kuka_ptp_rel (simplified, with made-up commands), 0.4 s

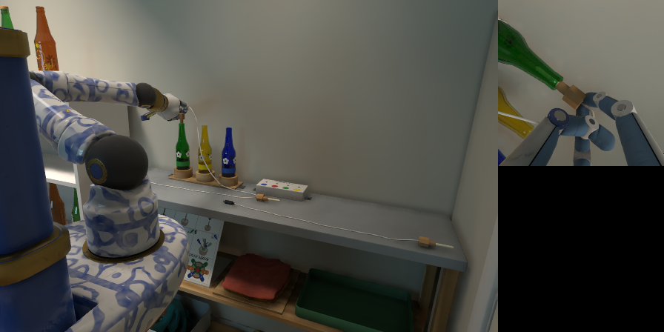R joints -90 68 -92 115 136 31 -74, 641 242 260, 94 11 -32, 31 5 95, 17, tips 0 28 102, 8 8 148, -7 7 147. Torso joints 463. Base. Camera -408 -462 424, 89 36 -28, 38 -92 2

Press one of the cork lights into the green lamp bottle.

PTP_REL {A1 0.16, A2 1.90, A3 0.50, A4 0.68, A5 2.26, A6 0.86, A7 -0.42}
GRIP(13.0)
SET_index({index_x -3.1, index_y -12.9, index_z -5.4})
SET_middle({middle_x 1.8, middle_y -10.3, middle_z -3.8})
